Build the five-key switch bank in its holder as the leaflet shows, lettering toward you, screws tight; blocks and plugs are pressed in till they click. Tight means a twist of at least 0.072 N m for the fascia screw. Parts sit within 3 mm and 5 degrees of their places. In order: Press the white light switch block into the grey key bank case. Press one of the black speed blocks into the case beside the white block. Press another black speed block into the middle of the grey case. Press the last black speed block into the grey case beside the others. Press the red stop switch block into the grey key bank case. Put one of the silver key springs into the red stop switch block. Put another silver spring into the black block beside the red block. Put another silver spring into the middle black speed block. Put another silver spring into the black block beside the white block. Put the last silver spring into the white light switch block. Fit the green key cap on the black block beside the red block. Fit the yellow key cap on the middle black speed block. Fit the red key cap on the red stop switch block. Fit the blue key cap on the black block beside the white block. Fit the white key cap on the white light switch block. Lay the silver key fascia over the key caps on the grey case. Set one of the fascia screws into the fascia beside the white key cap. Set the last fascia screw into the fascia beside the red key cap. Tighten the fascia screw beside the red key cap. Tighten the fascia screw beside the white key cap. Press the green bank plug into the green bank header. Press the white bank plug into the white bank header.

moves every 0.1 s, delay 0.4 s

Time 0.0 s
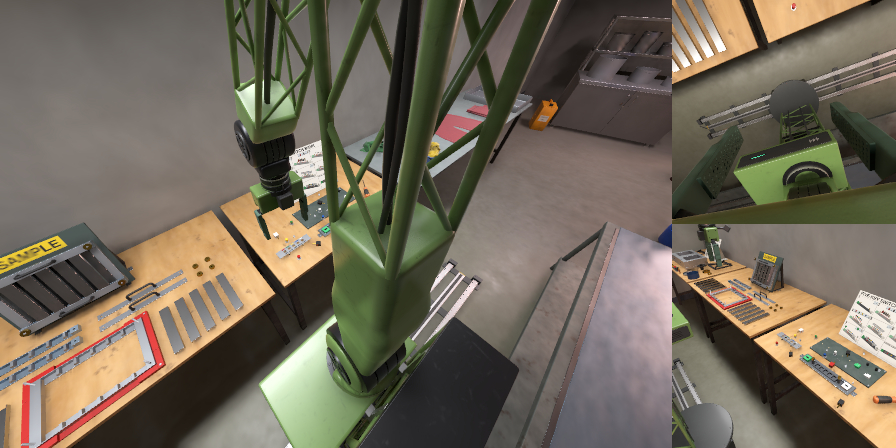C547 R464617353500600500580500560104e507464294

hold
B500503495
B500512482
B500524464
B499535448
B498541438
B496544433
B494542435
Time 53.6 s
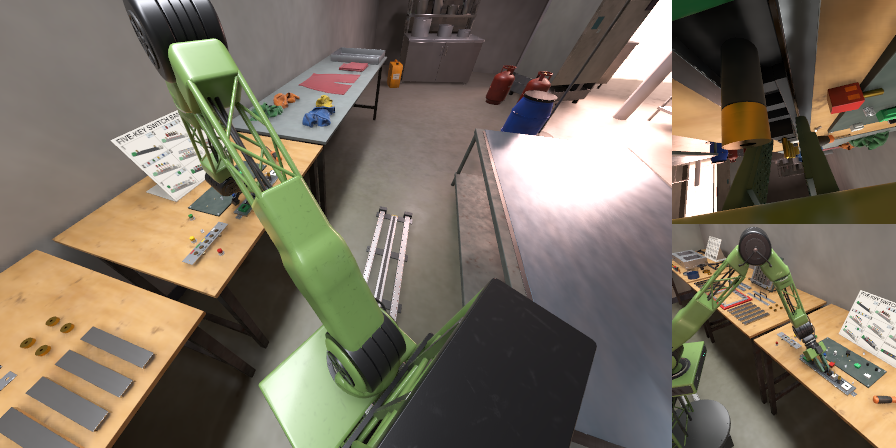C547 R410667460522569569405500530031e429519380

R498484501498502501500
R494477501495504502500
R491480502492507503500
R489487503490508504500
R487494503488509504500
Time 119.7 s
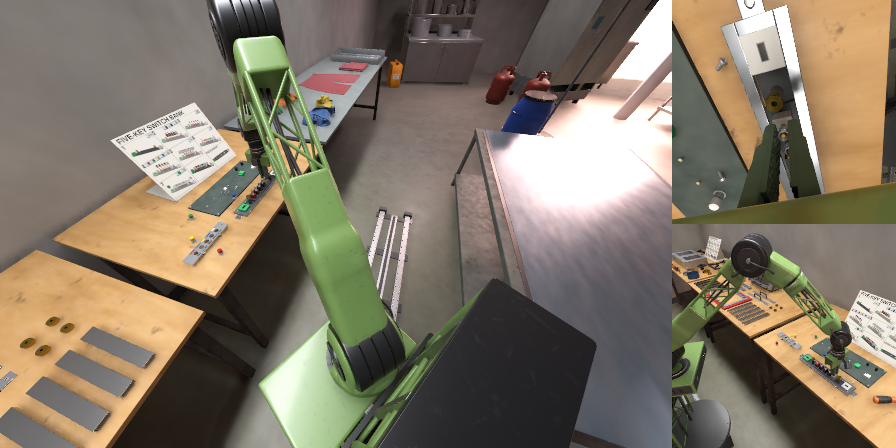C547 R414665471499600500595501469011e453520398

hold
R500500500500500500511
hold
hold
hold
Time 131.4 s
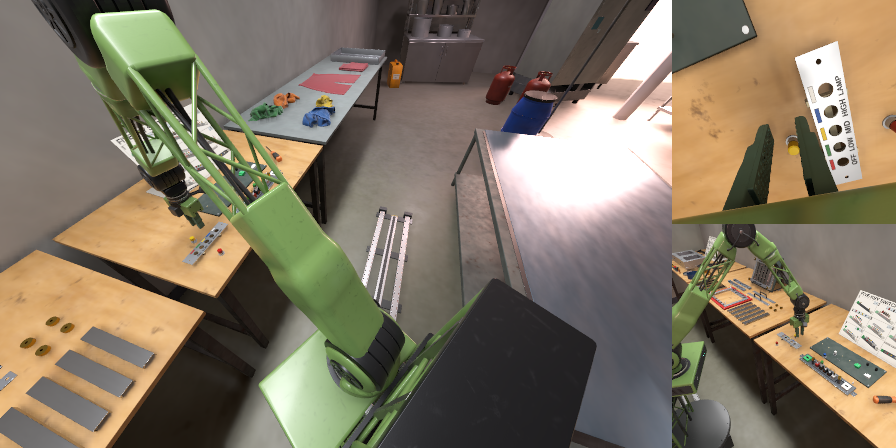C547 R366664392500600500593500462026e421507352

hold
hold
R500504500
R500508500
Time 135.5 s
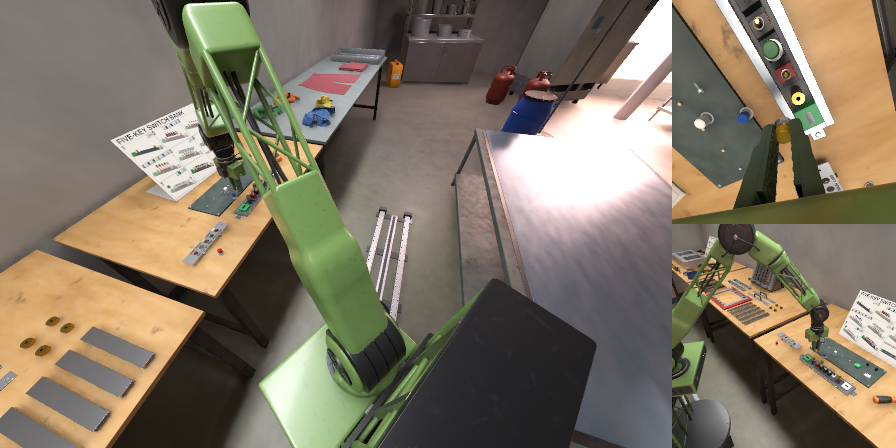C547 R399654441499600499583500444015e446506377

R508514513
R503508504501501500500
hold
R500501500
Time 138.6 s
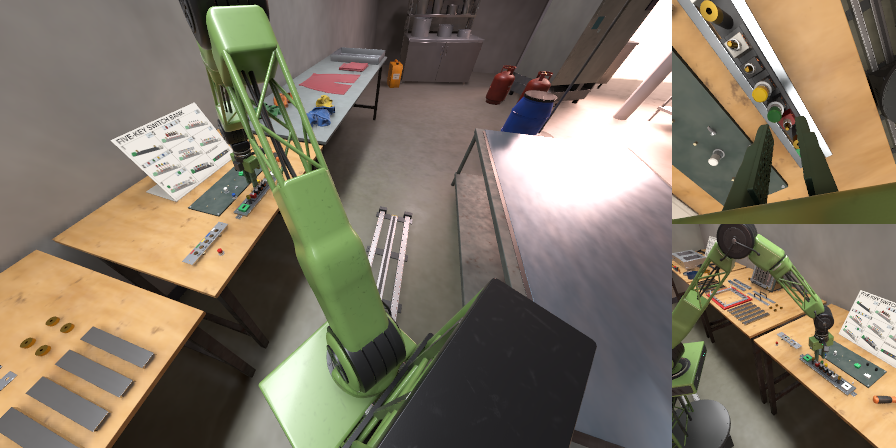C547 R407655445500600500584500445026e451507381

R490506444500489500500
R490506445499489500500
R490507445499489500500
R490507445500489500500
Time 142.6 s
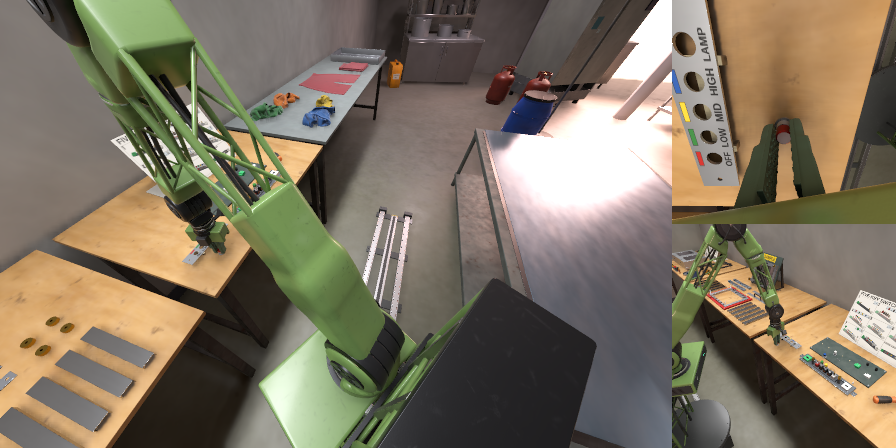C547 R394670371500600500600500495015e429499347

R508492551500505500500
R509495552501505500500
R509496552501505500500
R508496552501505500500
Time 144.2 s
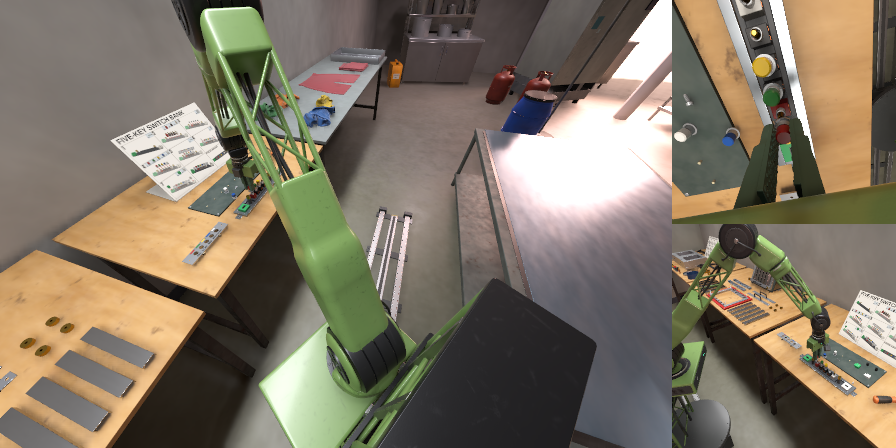C547 R405659443499600499595500469015e448508381

hold
R500501500
R500502500
R500505500
R500506500
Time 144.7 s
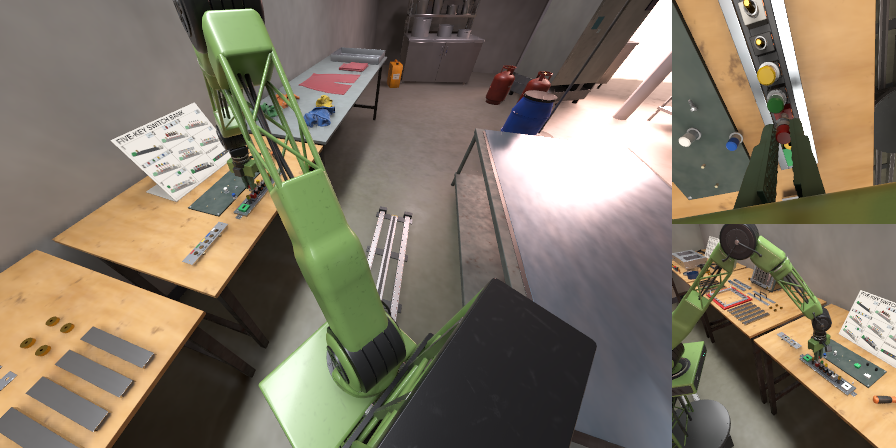C547 R406659444500600500595500469015e448508381

R500506500
R500504500
hold
R500501500
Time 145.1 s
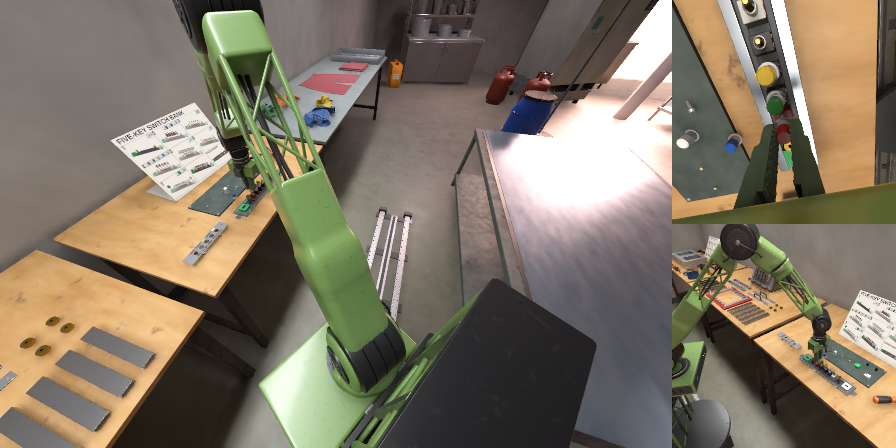C547 R406660444500600500595500469015e448509382

hold
hold
R500500500499500500511
hold
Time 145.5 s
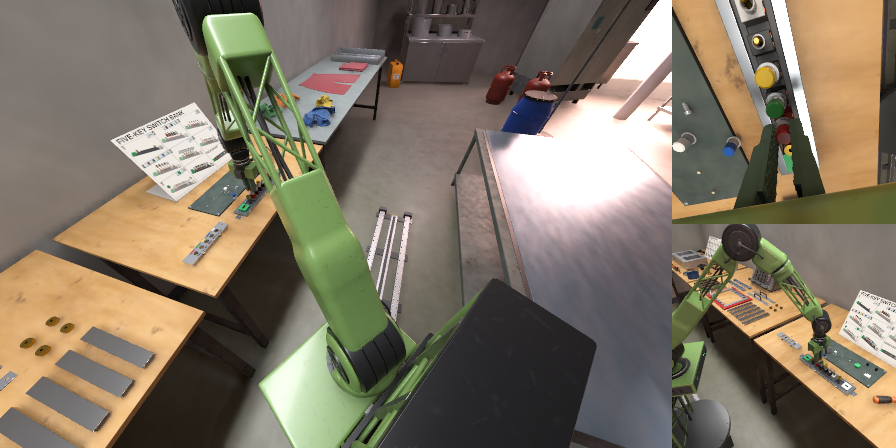C547 R406662444499600500595500469015e448510383

R500500500500500500500
hold
R500498500
R500494500
R499488500
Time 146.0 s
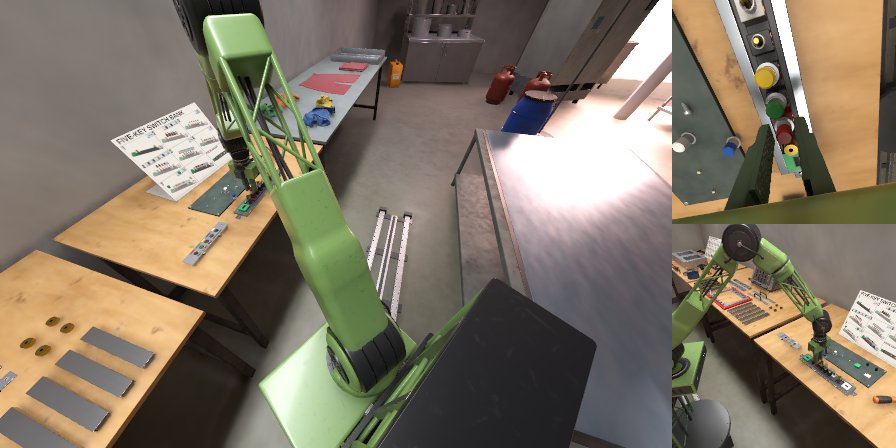C547 R406662444500600499595500469026e448510383

R498481500500499500500
R493479500500495500500
R485482500500489500500
R475493500500483500500
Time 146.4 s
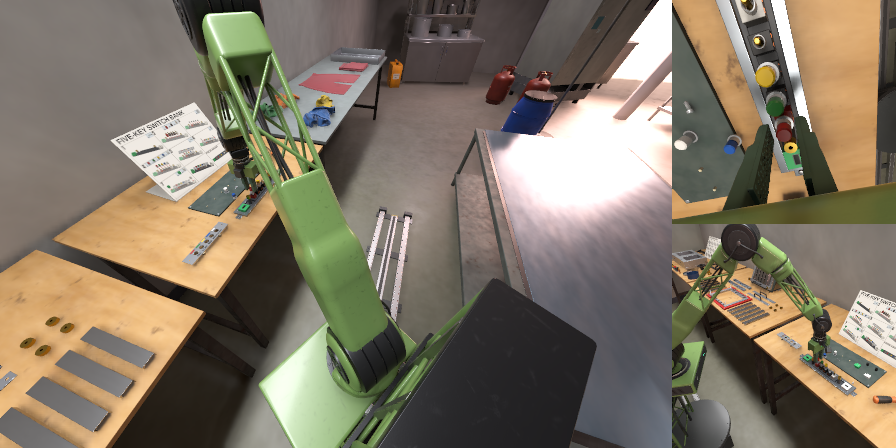C547 R405660444499600499595500469026e448509382

R467508500500477500500
R464519501501476500500
R467526500501478500500
R474524500500482500500
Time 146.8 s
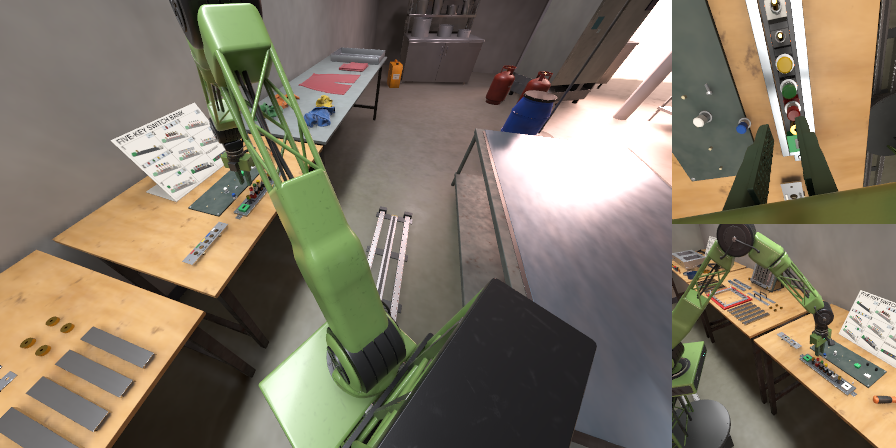C547 R401652444500600499598500480026e448506379

R483518500500488500500
R491509500500494500500
R496503499
hold
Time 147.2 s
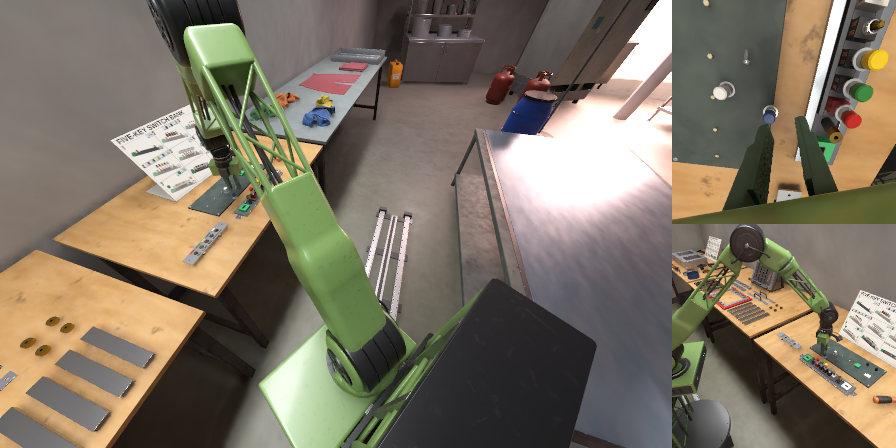C547 R387660444500600500599500513026e439513381

hold
hold
R501504501
R501507500
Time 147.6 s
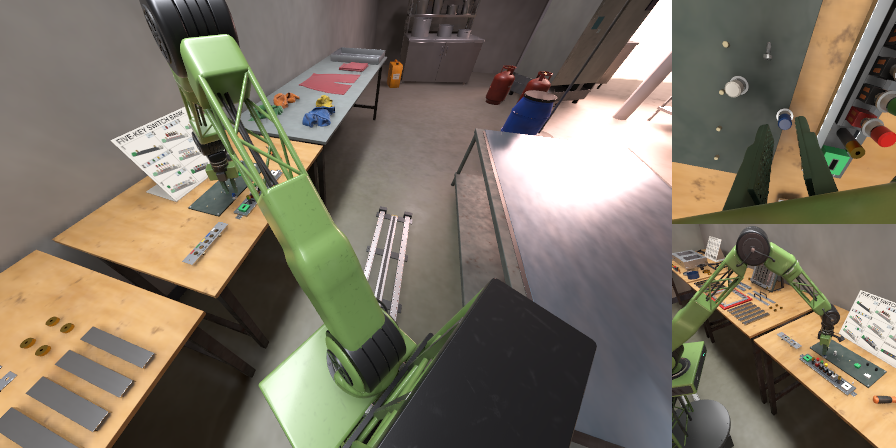C547 R383664444500600500598500521026e434517382

R501512500
R501513500501499501500
R501511500
R500506500500500500500
R499503500
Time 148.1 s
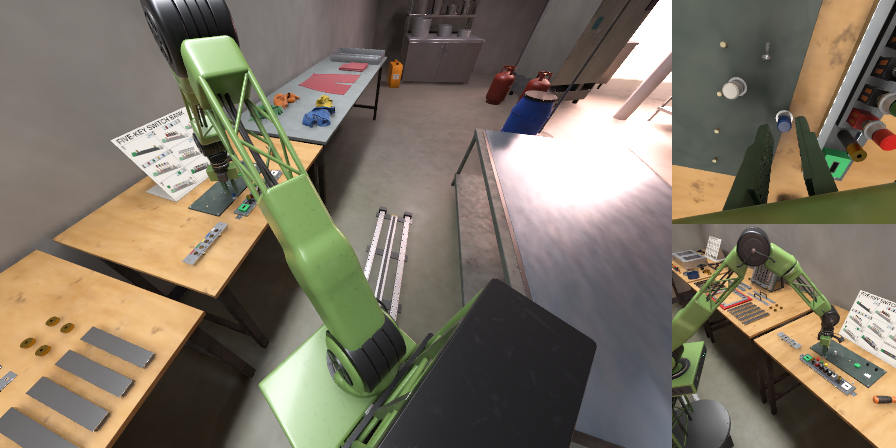C547 R383666444500600499598500521026e434518383

hold
hold
R500500500500500500483
hold
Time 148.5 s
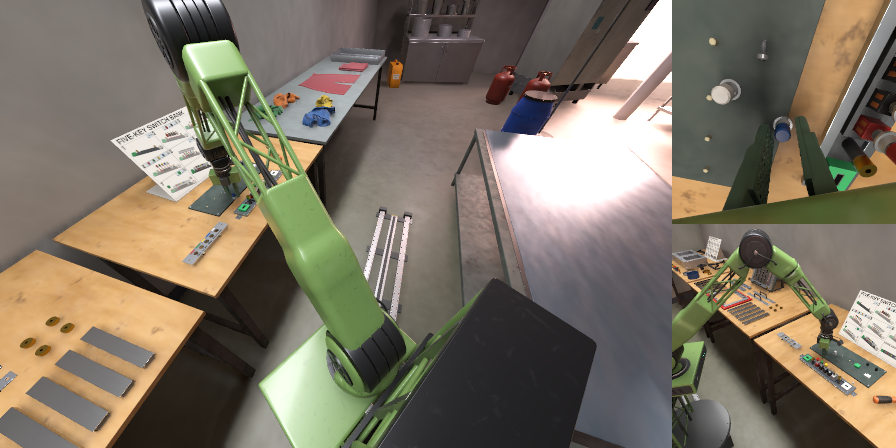C547 R384670444500600500598500521026e433520385

hold
hold
hold
hold
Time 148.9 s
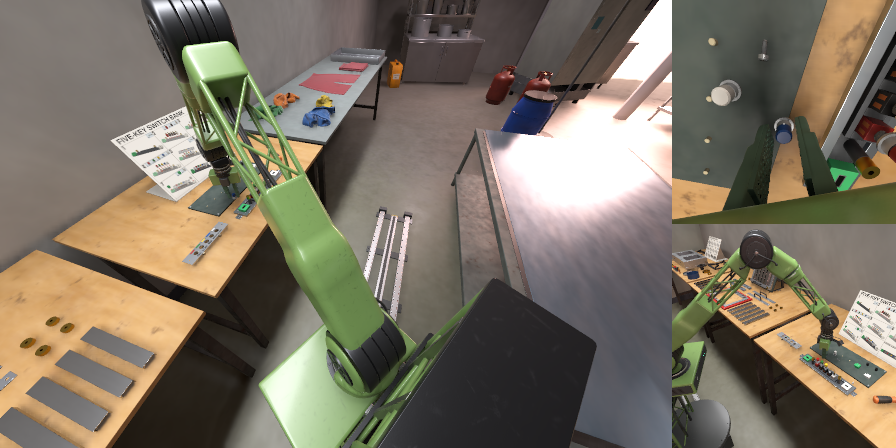C547 R384670444500600500598500521025e432520385

hold
hold
hold
hold
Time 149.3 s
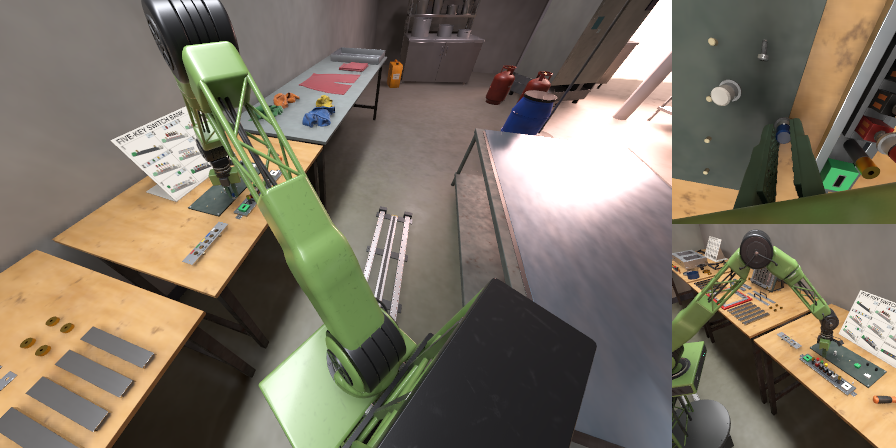C547 R384670444500600500598500521015e432520385

R501499500
R502496501
R504490503500501500500
R512483509500502500500
R521477515500504500500
R531474521500506500500
R536475525500507500500
R539478527500507500500
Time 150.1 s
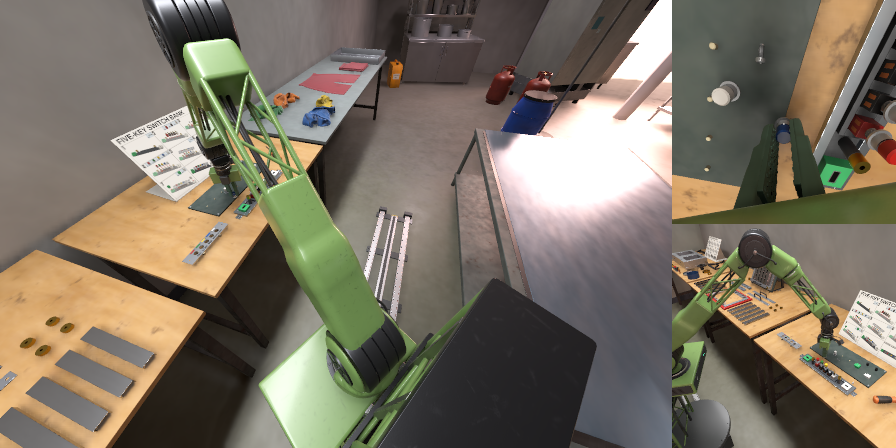C547 R385667445500600500598500520015e434519384

R539484527500507499500
R533497524500506499500
R525508518500504500500
R514512510500502500500
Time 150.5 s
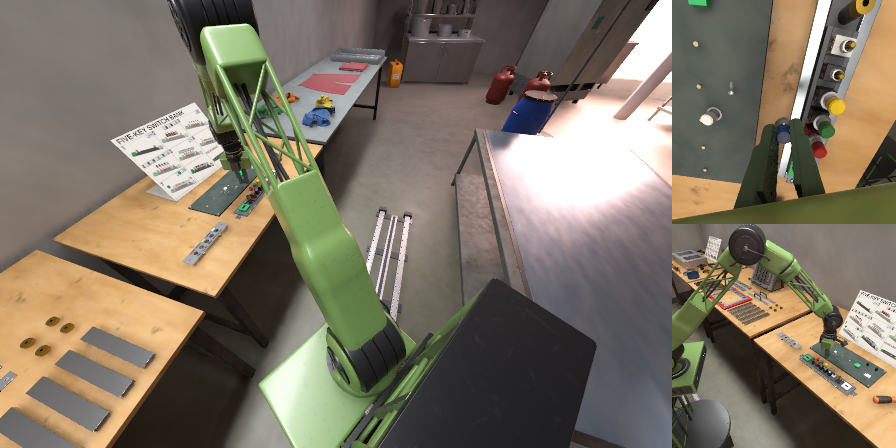C547 R398657455499600500599501512015e444514385

R507511504
R501507501
R500502501500501500500
R500499500
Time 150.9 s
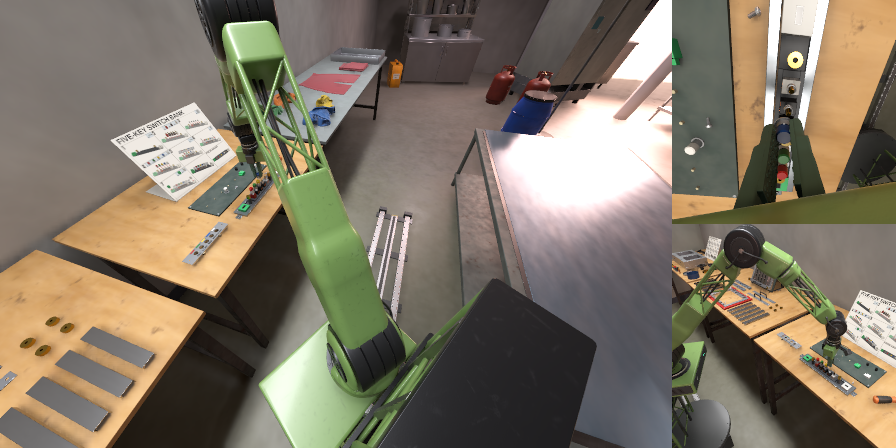C547 R412657464500600500600500504015e453514391

hold
hold
R500501500
R499503500
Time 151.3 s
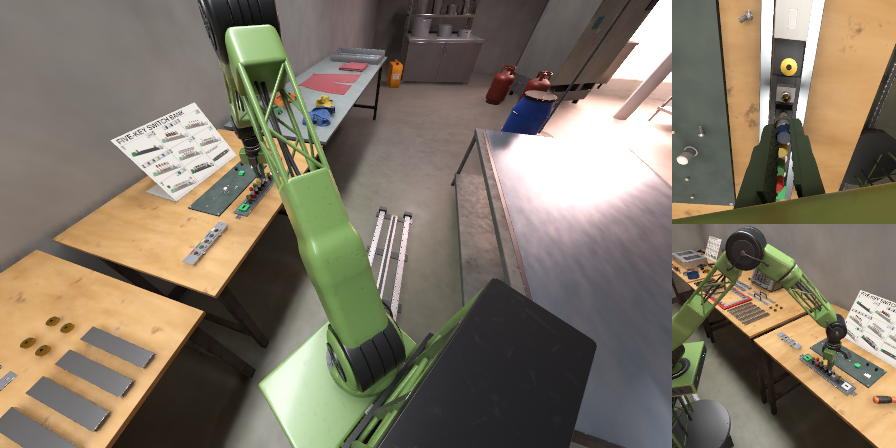C547 R412659464500600500600500503015e453515392

R499505500
R500506500
R500506500
R500505500
hold
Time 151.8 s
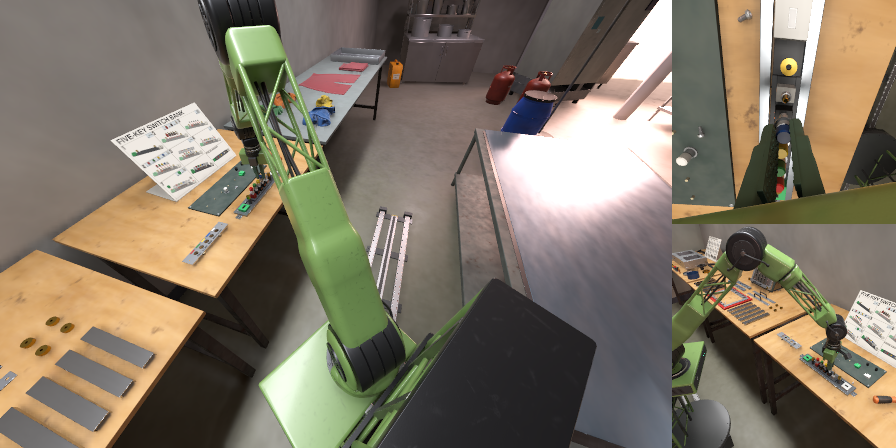C547 R412660464500600500600500503015e453515392

hold
hold
R500500500500500500511
hold
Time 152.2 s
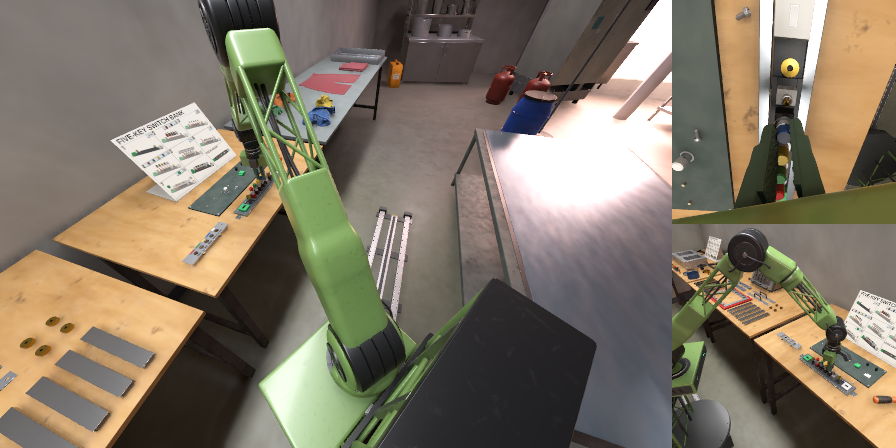C547 R412662464500600500600500503015e452516393

hold
hold
hold
R500496500
R500490500
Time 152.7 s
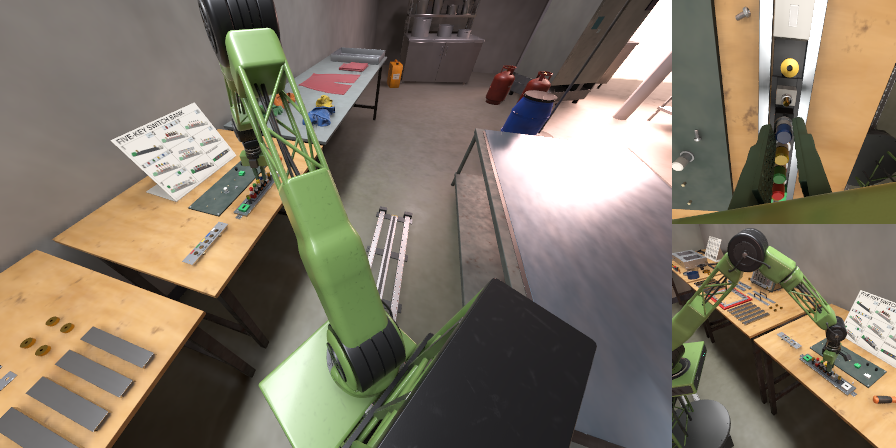C547 R412662464500600500600500503026e452516393

R498481500500499500500
R494476499500497500500
R484480498500492500500
R472490496500486500500
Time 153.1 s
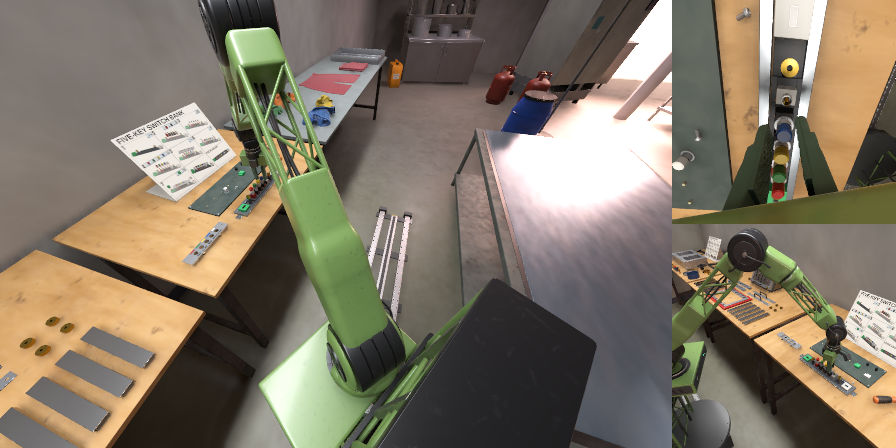C547 R412661464500600500600500503026e452516393

R461503494500481500500
R454511491500478500500
R451517490500476500500
R451519488500476500500
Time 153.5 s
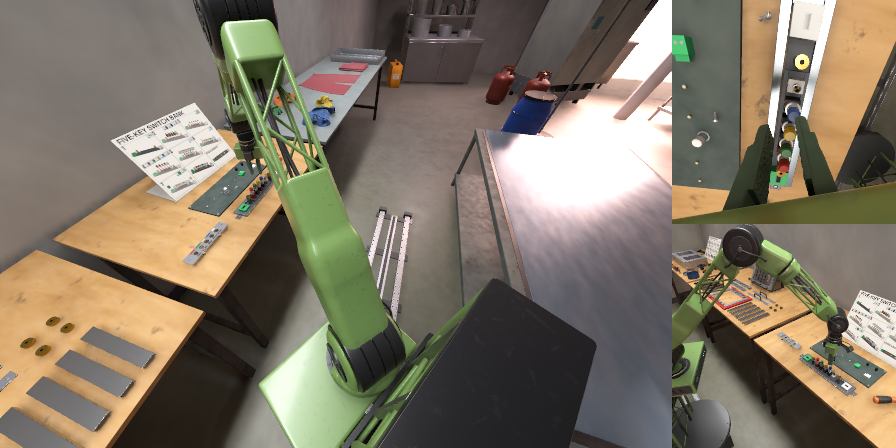C547 R407652464500600500599500512026e452512389

R455518487501477500500
R459517488501480501500
R469512491500485501500
R480508494500490500500
